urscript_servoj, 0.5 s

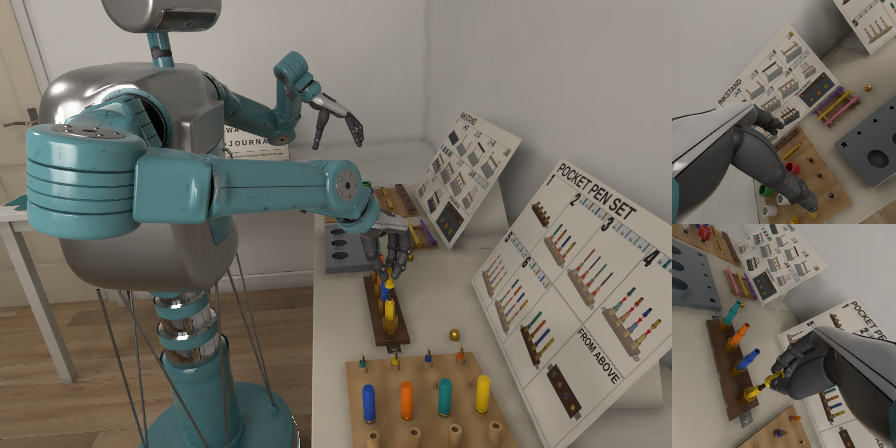R joints 113 76 -120 120 -103 34 -168, 470 -282 126, 6 4 -100, 80 59 8, 2, tips 15 38 124, 24 57 125, 6 53 126. L joints 51 48 -23 144 52 -115 56, 409 238 225, 0 0 -100, -100 0 0, 96, tips 15 12 123, 21 -106 124, 4 -106 125. Torso joints 286. Base. Camera 388 -909 492, 0 92 -40, 100 -3 -7
servoj([1.9667, 1.3297, -2.0866, 2.0900, -1.8017, 0.5915, -2.9294]) # right
rq_move(249) # right
set_thumb([0.015, 0.038, 0.124]) # right
set_index([0.024, 0.057, 0.125]) # right
set_middle([0.006, 0.053, 0.126]) # right
servoj([0.8932, 0.8325, -0.4046, 2.5046, 0.9119, -2.0073, 0.9774]) # left
rq_move(0) # left
set_thumb([0.015, 0.012, 0.123]) # left
set_index([0.021, -0.106, 0.124]) # left
set_middle([0.004, -0.106, 0.125]) # left
set_torso([0.286])
set_base([0.000, 0.000, 0.0000])

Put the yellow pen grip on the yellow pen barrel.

servoj([1.9553, 1.3180, -2.0902, 2.0681, -1.7756, 0.5893, -2.9502]) # right
rq_move(255) # right
set_thumb([0.016, 0.046, 0.123]) # right
set_index([0.023, 0.052, 0.124]) # right
set_middle([0.006, 0.051, 0.124]) # right
set_base([0.000, 0.000, -0.0002])
